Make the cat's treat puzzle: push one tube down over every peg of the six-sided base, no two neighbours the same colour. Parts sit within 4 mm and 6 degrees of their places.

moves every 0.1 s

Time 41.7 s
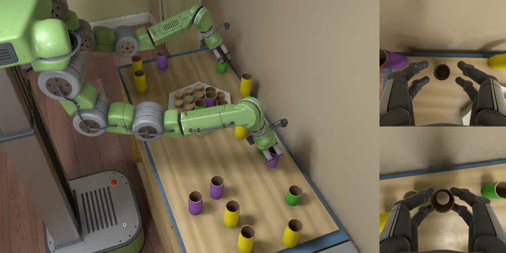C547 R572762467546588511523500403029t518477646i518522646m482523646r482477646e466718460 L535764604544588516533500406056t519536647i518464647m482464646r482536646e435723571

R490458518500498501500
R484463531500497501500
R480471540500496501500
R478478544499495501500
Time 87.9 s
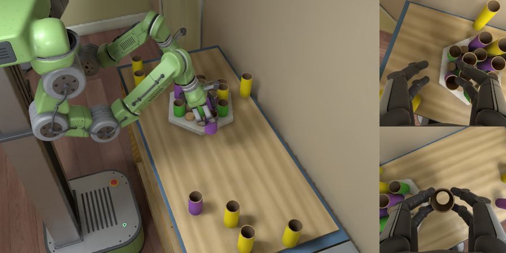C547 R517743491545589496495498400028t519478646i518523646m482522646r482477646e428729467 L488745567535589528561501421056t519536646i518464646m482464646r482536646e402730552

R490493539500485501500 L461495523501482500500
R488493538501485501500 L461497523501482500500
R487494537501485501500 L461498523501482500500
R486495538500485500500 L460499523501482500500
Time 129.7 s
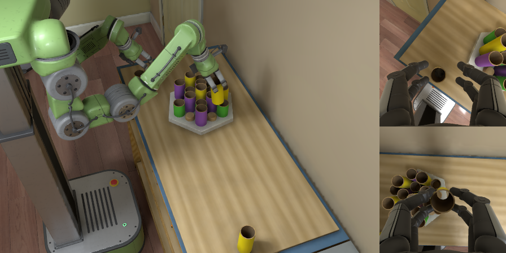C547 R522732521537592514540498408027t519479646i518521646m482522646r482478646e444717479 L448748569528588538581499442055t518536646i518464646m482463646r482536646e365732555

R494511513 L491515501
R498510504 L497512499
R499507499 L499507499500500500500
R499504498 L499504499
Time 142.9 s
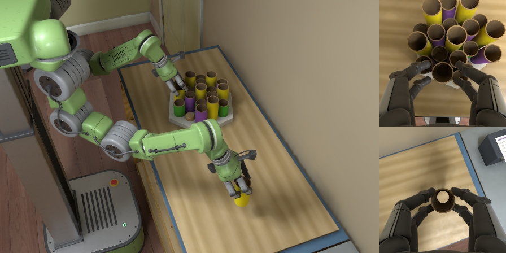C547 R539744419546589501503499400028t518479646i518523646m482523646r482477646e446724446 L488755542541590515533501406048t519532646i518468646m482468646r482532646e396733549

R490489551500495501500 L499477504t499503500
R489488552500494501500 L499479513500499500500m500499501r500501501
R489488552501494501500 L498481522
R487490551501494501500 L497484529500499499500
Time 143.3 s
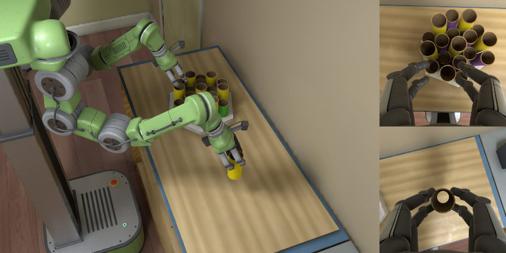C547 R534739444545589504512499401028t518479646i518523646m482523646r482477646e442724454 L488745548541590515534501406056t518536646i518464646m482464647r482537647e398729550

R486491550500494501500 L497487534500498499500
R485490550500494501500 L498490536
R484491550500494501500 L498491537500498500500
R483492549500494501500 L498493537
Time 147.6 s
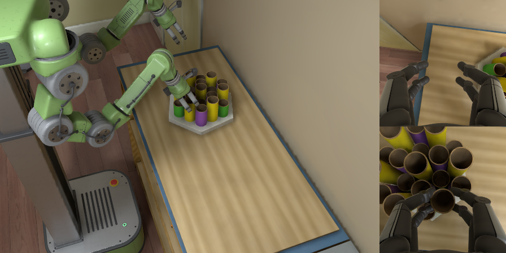C547 R499759524539590518543499410027t519479646i518522646m482523646r482477646e422737468 L485743612542588520543500410057t518537646i518464646m482464647r482536647e402728566

R500501499
R500501499
hold
hold
R499501499t500507498i500490497m500489497r500511497
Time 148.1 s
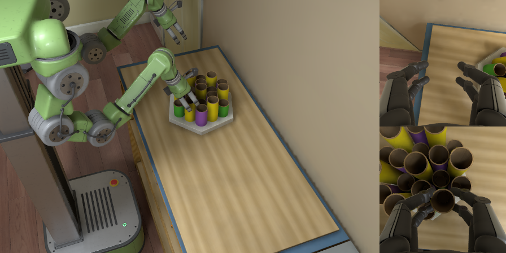C547 R499759524538591517543499410027t519479646i518522646m482523646r482477646e422736469 L485743612542588520543500410057t518537646i518464646m482464647r482536647e402728566

R499500499t500502499i500496499m500496499r500504499
Rt500499500i500501500m500501500r500499500
R499499499t500499500i500501500m500501500r500499500
R499496499t500498500i500502500m500502500r500499500
R499492499t500498500i500502500m500502500r500498500
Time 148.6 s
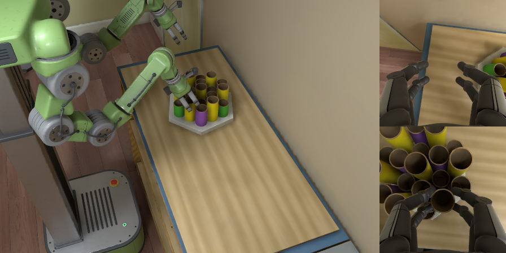C547 R499759524538591517543499410031t519477646i518524646m482525646r482475646e422736469 L486743612542588520543500410057t518537646i518464646m482464647r482536647e402728566

R499481499t500493500i500506500m500506500r500495500
R500472498t500488500i500511500m500511500r500488500
R505470494500501500500m500509500r500491500
R512472487500502499500
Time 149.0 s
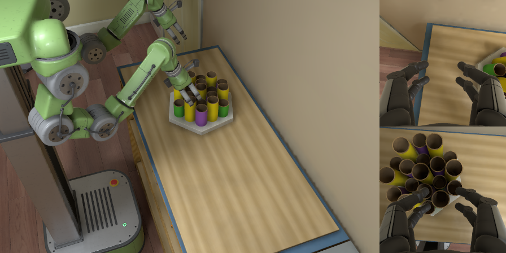C547 R501747522538591517542499409053t519465646i518534646m482535646r482465646e425732471 L485743612542588520543500410057t518537646i518464646m482464647r482536647e402728566

R522476477500503499500
R530481469501505499500
R534485465501506499500
R535488464500506498500 L499499499
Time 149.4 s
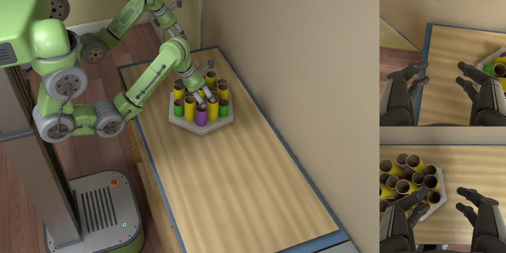C547 R514739509540590515535499406055t519464646i518536646m482536646r482464646e432727471 L486743612542588520543500410057t518537646i518464646m482464647r482536647e402728566

R535491464500505498500
R535494464500505498500
R535497464501506498500
R535499464501506498500
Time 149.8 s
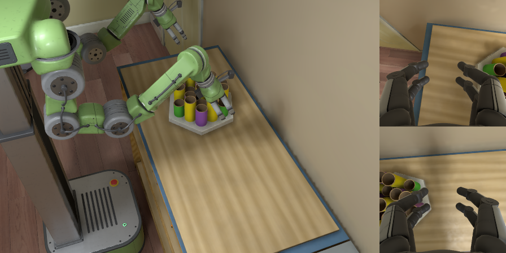C547 R531737493543589513528500404055t519464646i518536646m482536646r482464646e441725469 L485743612542588520543500410057t518537646i518464646m482464647r482536647e402728566

R534504465500506498500
R531508468500505498500
R521511477
R511513488500502499500
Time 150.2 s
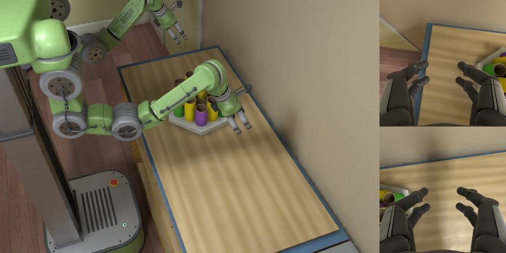C547 R543742481545589510522500402055t519464646i518536646m482536646r482464646e448725465 L486743611542588520543500410057t518537646i518464646m482464647r482536647e402728566

R503509496
hold
hold
R499499500
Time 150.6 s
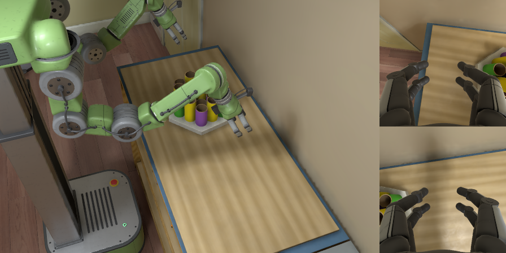C547 R543743481546588510521500402055t519464646i518536646m482536646r482464646e448726465 L485743612542588520543500410057t518537646i518464646m482464647r482536647e402728566

hold
hold
hold
hold
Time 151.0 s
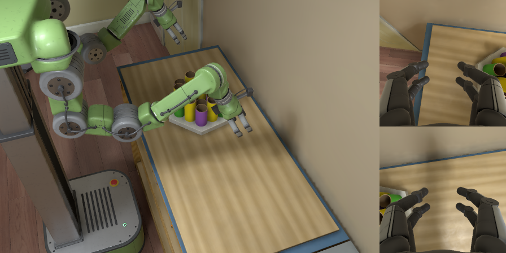C547 R543743481546588510521500402055t519464646i518536646m482536646r482464646e448726465 L486743611542588520543500410057t518537646i518464646m482464647r482536647e402728566

hold
hold
hold
hold
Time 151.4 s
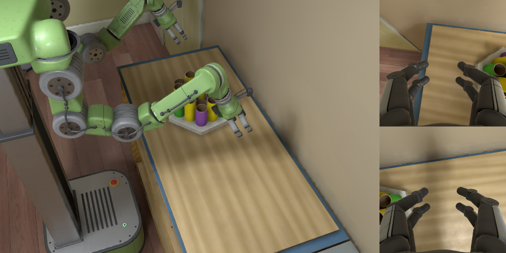C547 R543743481546588510521500402055t519464646i518536646m482536646r482464646e448726465 L485743611542588520543500410057t518537646i518464646m482464647r482536647e402728566

done
